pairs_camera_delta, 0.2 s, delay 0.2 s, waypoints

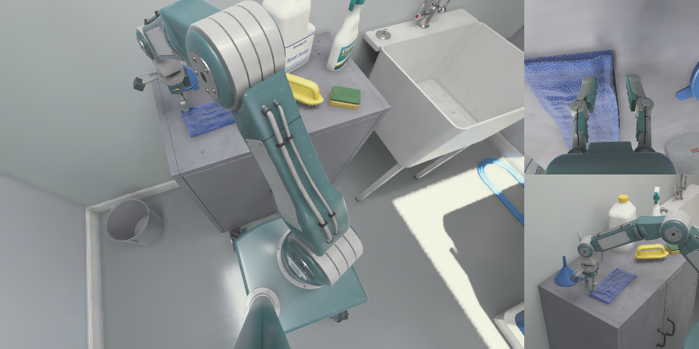R -247 -224 684, -2 43 90, -37 -84 40, 28. Camera 1461, 0 -44 -90

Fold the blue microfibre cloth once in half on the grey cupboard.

position x=-23 y=+0 z=-94 grip=+41
